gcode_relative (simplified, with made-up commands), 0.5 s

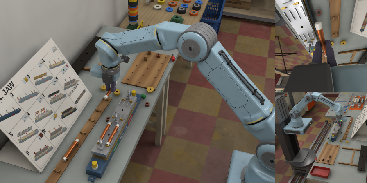R 668 -137 133, 1 0 -100, 100 -3 1, 11. Base. Camera 237 784 1003, 25 -71 -66, -94 -33 0

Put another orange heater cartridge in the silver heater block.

G91 G1 X-64.5 Y25.7 Z8.3 A0.1 B0.2 C1.0 S5.8
